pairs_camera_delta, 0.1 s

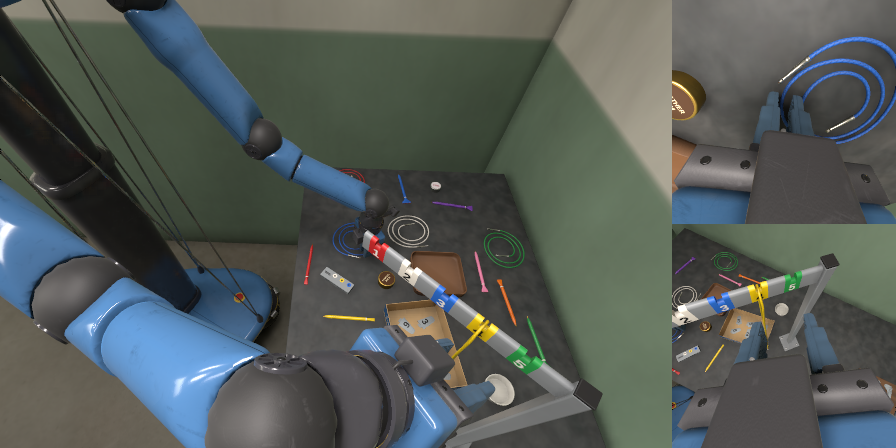R 125 152 353, 73 15 67, 51 54 -67, 44. L 93 81 1061, -2 60 80, -42 -73 53, 14. Base. Camera 913, 3 -60 -80

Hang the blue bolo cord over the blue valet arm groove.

R: position x=+1 y=+1 z=+0 | L: position x=+1 y=+4 z=+4 | base forward=+0 left=+0 turn_left=+0.0
